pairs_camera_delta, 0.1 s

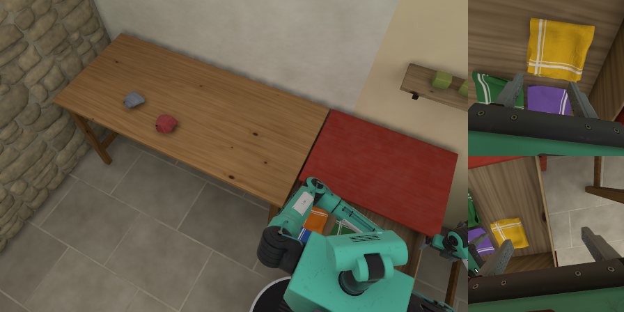R 851 409 1438, 3 52 85, 89 38 -27, 108. L 640 473 1591, 4 52 85, -46 76 -45, 69. Base. Camera 2385, -4 -52 -85

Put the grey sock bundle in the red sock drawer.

R: position x=+0 y=+0 z=+0 | L: position x=+1 y=-9 z=-15 rotation rx=+0.0 ry=-0.1 rz=+0.1 | base forward=+0 left=+0 turn_left=+0.0
